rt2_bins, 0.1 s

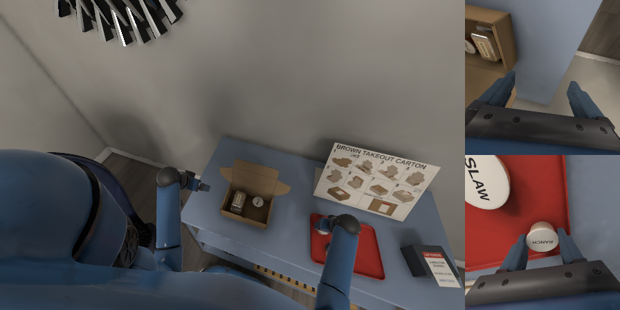R 479 -280 833, 24 1 -97, -3 100 0, 53. L 423 313 962, 42 -13 -90, 3 99 -13, 94. Base. Head 20 52. Camera 101 26 1701, 58 21 -79, 34 -94 0

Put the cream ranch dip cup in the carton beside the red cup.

0 128 128 140 128 128 128 122 128 128 128 128 128 128 0 128 128 128 128 128
